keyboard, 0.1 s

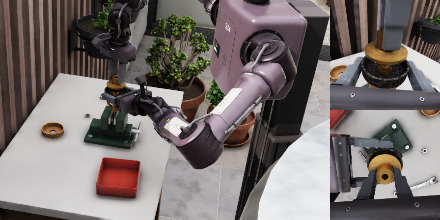R -81 806 1529, 0 100 0, -78 0 62, 30. L -81 864 1528, -66 18 73, 74 0 67, 75. Base. Camera 1839, 5 51 86, 100 -9 0

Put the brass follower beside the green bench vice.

R> r12 w6 x30 L> z23
